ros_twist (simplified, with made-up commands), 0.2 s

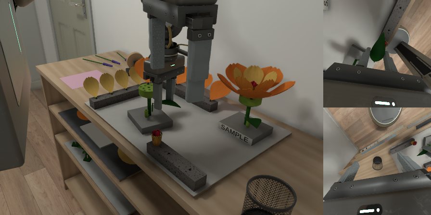R 342 -218 1243, 0 0 -100, 0 100 0, 110. L 446 63 1049, -3 -4 -100, -88 -47 4, 38. Base. Camera 201 -524 1371, 33 82 -47, 93 -37 1

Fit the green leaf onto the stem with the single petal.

right_twist: {linear: {x: 0.000, y: 0.000, z: 0.000}, angular: {x: 0.00, y: 0.00, z: 0.00}}
right_gripper: {position: 0.110}
left_twist: {linear: {x: -0.038, y: 0.073, z: -0.015}, angular: {x: -0.12, y: 0.00, z: -1.44}}
left_gripper: {position: 0.037}
cmd_vel: {linear: {x: 0.000, y: 0.000}, angular: {z: 0.00}}
